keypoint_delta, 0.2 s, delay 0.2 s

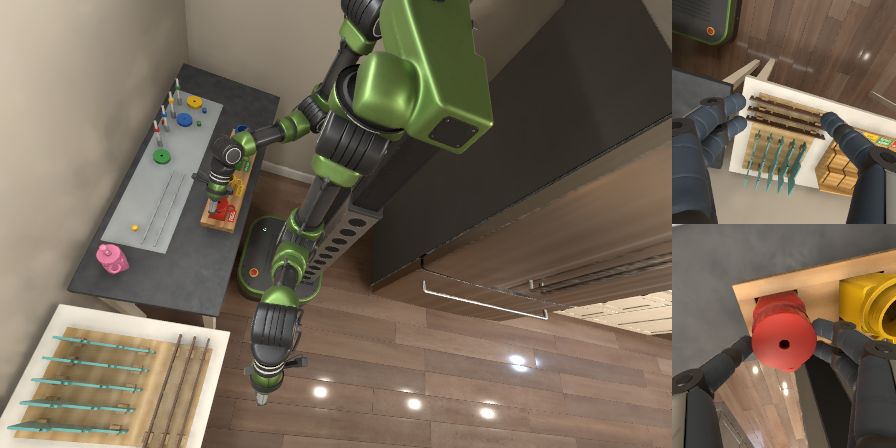R -65 1053 543, 3 100 6, 22 -6 97, 52, tips 0 -36 145, 12 33 147, -12 34 146. L 98 821 10, 0 100 0, 9 0 -100, 70, tips 0 44 146, 12 -43 147, -12 -43 147. Base. Camera 2012, 30 85 43, 94 -33 0

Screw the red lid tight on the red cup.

R499500502481500522522502469t500509499i500493499m500493499 L500500500500500496499500505t500500500i500500500m500500500 B500500500
